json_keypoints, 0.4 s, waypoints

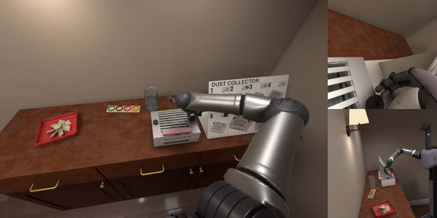R 415 -421 956, -1 1 -100, 5 -100 -1, 34, tips 13 16 104, 20 63 105, 5 63 105, -9 34 55. Base. Head -33 46. Camera 118 -47 1485, 58 -38 -72, -55 -83 0
{"arm": {"points": [416.3, -422.4, 1075.9, 414.0, -394.4, 956.2, 416.6, -448.6, 955.7], "thumb": [13.2, 16.2, 104.2], "index": [19.7, 62.9, 105.3], "middle": [5.5, 63.0, 105.2], "ring": [-8.8, 34.1, 55.1]}, "base": [0.0, 0.0, 0.000], "head": [-0.585, 0.798]}

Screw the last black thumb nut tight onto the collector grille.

{"arm": {"points": [416.2, -420.2, 1074.6, 392.6, -405.9, 954.8, 439.2, -433.5, 954.5], "thumb": [13.6, 16.0, 104.2], "middle": [5.5, 62.8, 105.2], "ring": [-8.8, 34.3, 54.5]}, "base": [0.1, 0.2, 0.000]}
